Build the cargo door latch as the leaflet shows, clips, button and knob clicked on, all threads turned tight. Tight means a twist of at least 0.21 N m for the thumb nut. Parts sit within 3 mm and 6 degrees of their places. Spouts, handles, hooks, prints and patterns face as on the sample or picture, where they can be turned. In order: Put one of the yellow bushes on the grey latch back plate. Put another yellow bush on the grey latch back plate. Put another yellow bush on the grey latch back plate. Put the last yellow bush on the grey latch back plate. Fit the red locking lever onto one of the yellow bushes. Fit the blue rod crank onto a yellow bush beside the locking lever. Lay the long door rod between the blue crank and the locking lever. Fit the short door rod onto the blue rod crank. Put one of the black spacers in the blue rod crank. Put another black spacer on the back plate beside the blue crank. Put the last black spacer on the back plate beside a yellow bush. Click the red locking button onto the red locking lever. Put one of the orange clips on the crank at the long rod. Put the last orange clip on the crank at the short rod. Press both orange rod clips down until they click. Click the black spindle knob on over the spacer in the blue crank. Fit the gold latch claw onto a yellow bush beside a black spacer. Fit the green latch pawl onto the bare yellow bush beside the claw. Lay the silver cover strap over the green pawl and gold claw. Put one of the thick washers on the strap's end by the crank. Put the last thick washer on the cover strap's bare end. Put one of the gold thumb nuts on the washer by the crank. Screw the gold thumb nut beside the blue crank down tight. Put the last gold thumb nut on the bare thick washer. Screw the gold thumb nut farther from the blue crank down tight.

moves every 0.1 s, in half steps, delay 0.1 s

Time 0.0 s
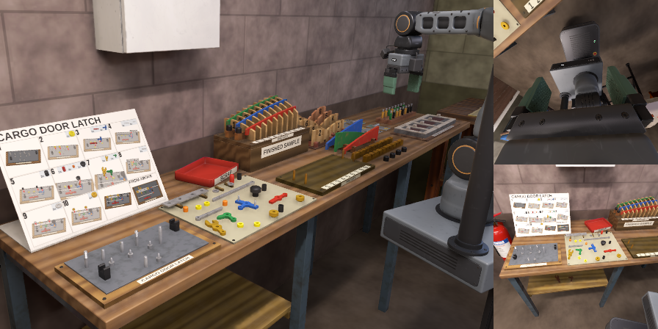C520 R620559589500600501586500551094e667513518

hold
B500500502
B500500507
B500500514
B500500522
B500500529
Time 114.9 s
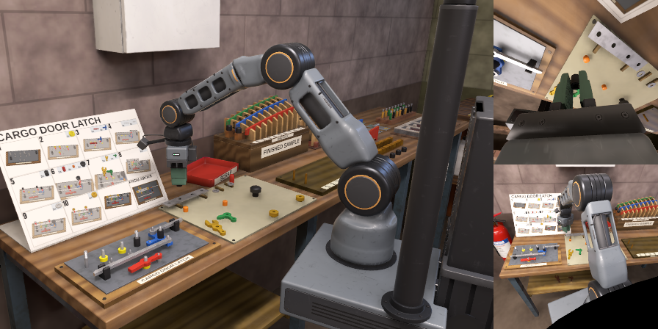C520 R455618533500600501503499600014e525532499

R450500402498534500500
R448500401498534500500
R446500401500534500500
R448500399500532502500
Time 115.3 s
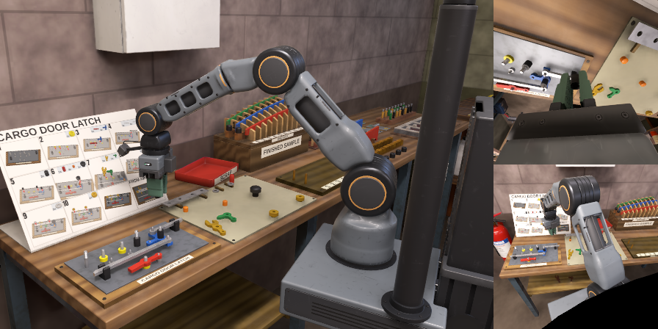C520 R444617512500600501527499596014e519534491

R448500401500530502500
R445500403498528502500
R447500403498528500500
R448500401500526500500
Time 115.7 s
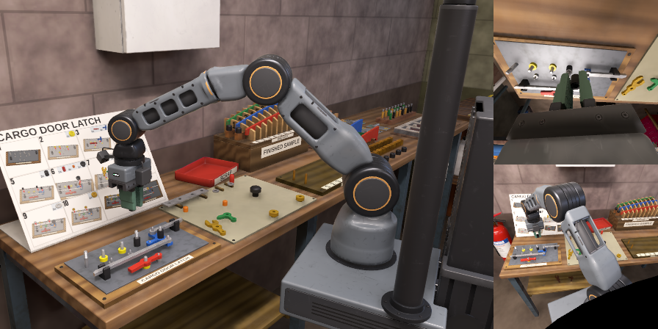C520 R433617491499600500547500588014e513539483

R448502401500524500500
R449508404500522502500
R451514408500518502500
R459524423500514500500
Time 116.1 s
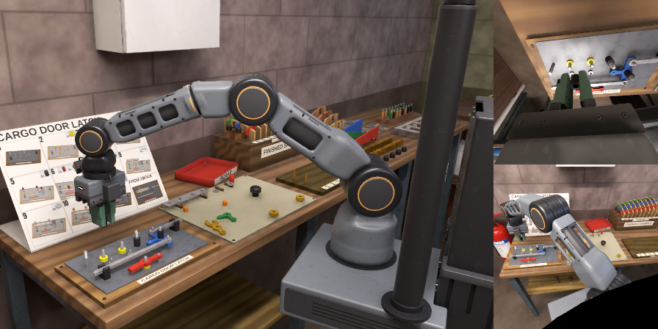C520 R422619471499600501560500580014e505549474

R470532443498510500500
R484534469498506502500
R494526489
R498514500
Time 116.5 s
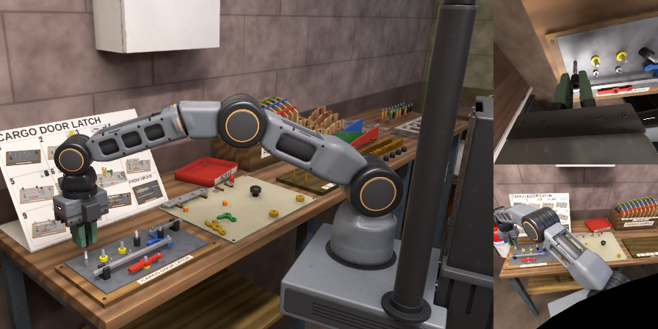C520 R418625463499600500564501577014e501556470

hold
hold
hold
R502504500
R502508500
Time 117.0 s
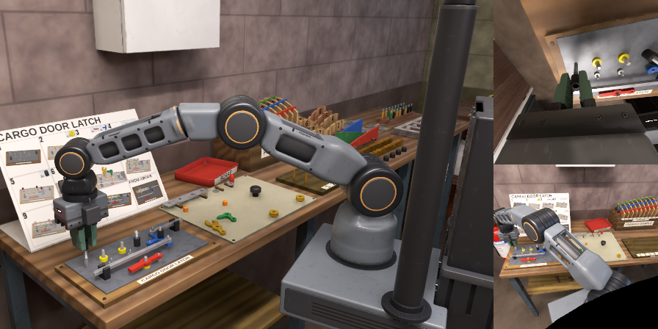C520 R418626463499600500564501577014e501556470

R500512500
R500514500
R500518500
R500520500
